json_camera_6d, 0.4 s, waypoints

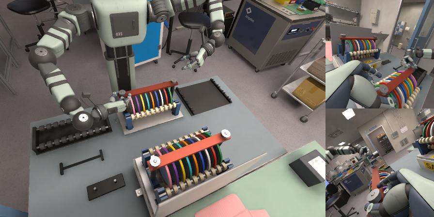R -172 -65 744, 13 -67 74, 99 16 -2, 25, tips 12 13 104, 13 65 106, 6 37 62, -8 33 55. L 96 -208 798, -91 28 30, -4 -79 61, 34, tips 13 -8 104, 13 -71 105, 6 -36 62, -8 -33 55. Base. Camera 734, 9 -63 -77
{"right": {"position": [-0.172, -0.065, 0.744], "rotation": [0.107, -0.728, -0.677, 0.986, 0.164, -0.020], "gripper": 0.025, "thumb": [0.012, 0.013, 0.104], "index": [0.013, 0.065, 0.106], "middle": [0.006, 0.037, 0.062], "ring": [-0.008, 0.033, 0.055]}, "left": {"position": [0.096, -0.208, 0.798], "rotation": [-0.405, -0.550, -0.731, -0.037, -0.789, 0.614], "gripper": 0.034, "thumb": [0.013, -0.008, 0.104], "index": [0.013, -0.071, 0.105], "middle": [0.006, -0.036, 0.062], "ring": [-0.008, -0.033, 0.055]}, "base": [0.000, 0.000, 0.000]}

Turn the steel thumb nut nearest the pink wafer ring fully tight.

{"right": {"position": [-0.174, -0.064, 0.744], "rotation": [0.108, -0.728, -0.677, 0.986, 0.166, -0.022], "gripper": 0.025, "thumb": [0.012, 0.013, 0.105], "index": [0.013, 0.066, 0.106], "middle": [0.006, 0.037, 0.062], "ring": [-0.008, 0.033, 0.055]}, "left": {"position": [0.099, -0.218, 0.795], "rotation": [-0.453, -0.524, -0.722, -0.081, -0.782, 0.618], "gripper": 0.034, "thumb": [0.013, -0.007, 0.104], "index": [0.013, -0.071, 0.105], "middle": [0.006, -0.036, 0.062], "ring": [-0.008, -0.034, 0.055]}, "base": [0.000, 0.000, 0.000]}
